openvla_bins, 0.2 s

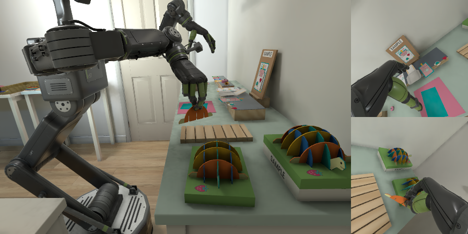R 64 -35 612, 8 95 29, 54 21 -82, 0, tips 15 39 124, 23 51 126, 7 51 125, -10 43 56, -22 42 51. L 118 -313 964, 6 94 33, -100 4 8, 96, tips 15 12 123, 21 -106 124, 4 -106 125, -13 -107 122, -28 -104 102. Camera 312, -7 -94 -33

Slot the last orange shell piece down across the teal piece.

133 132 116 129 155 136 0 128 128 128 128 128 128 128 128 128 128 128 128 128 128 128 128 128 128 128 128 128 255 128 128 128 128 128 128 128 128 128 128 128 128 128 128 128
